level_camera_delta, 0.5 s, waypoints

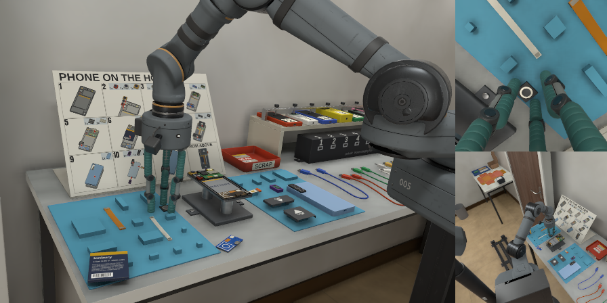R -105 376 777, -1 100 0, -83 0 -56, 36. Base. Camera 390, 3 30 95, 100 -10 0

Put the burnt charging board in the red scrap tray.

R523464496500526500513 B500500500
